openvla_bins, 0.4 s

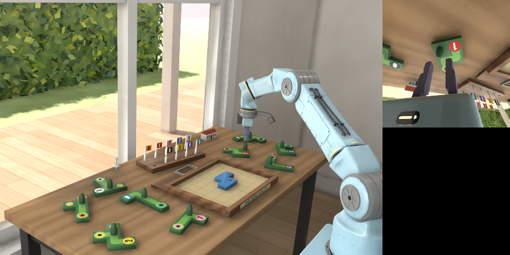R 218 40 1682, -5 95 31, -6 31 -95, 26. Base. Camera 1407, 5 -95 -31

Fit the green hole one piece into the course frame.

128 129 130 128 128 128 93 128 128 128
